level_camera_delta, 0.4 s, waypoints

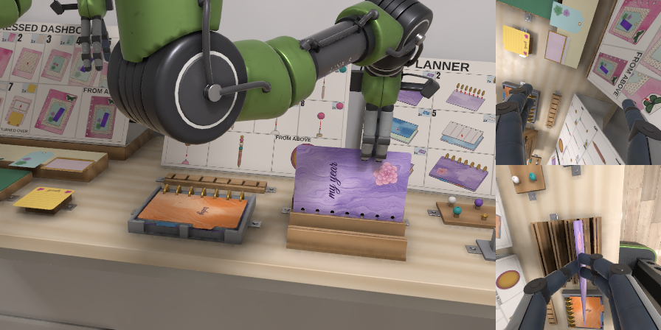R 211 268 790, 2 99 10, -16 11 -98, 0, tips 0 -5 144, 12 7 146, -12 7 146. L -317 187 1127, 8 100 -3, -5 3 100, 126, tips 0 75 145, 12 -74 147, -12 -74 147. Base. Camera 434, 1 35 94, 100 -3 0

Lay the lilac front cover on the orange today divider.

R448456497467472482500t500527483i500477487m500477488 L501500501
